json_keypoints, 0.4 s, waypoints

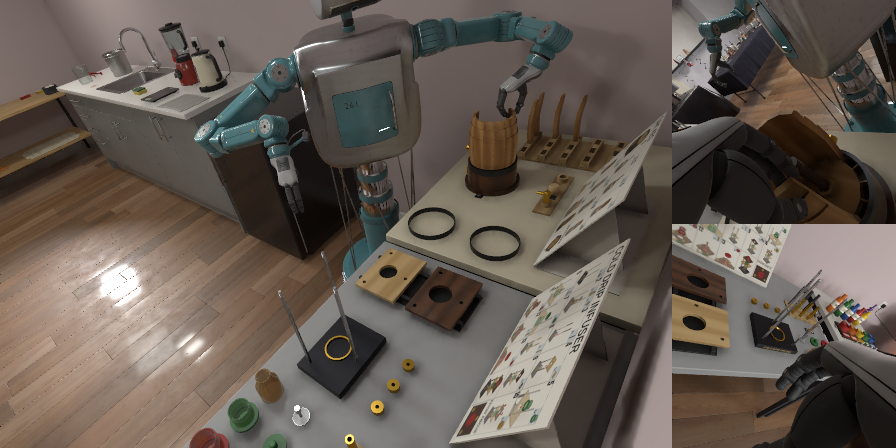R 412 -271 962, 0 0 -100, 100 0 0, 59, tips 15 10 124, 24 84 125, 6 84 125. L 261 433 1003, -1 0 -100, -9 100 0, 19, tips 15 -30 124, 24 -64 126, 7 -64 126. Base. Camera 1385 -138 1575, -80 -3 -60, 11 97 -21
{"right": {"points": [412.0, -270.8, 1082.4, 372.3, -270.8, 962.4, 451.7, -270.9, 962.3], "thumb": [15.1, 9.7, 124.4], "index": [23.9, 84.4, 125.4], "middle": [6.0, 84.1, 125.4]}, "left": {"points": [261.8, 433.4, 1122.6, 259.2, 452.1, 1002.6, 262.6, 413.7, 1002.7], "thumb": [15.3, -30.2, 124.0], "index": [23.6, -63.8, 125.6], "middle": [6.7, -63.7, 125.6]}, "base": [0.0, 0.0, 0.000]}

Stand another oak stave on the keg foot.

{"right": {"points": [412.1, -270.8, 1082.3, 372.1, -270.8, 962.4, 451.9, -270.9, 962.3], "thumb": [15.3, 9.4, 124.4], "index": [23.8, 85.0, 125.4], "middle": [6.0, 84.2, 125.4]}, "left": {"points": [261.7, 433.4, 1133.1, 259.2, 452.3, 1013.1, 262.6, 413.6, 1013.2], "thumb": [15.4, -30.0, 124.0], "middle": [6.8, -63.3, 125.6]}, "base": [0.1, 0.0, 0.000]}
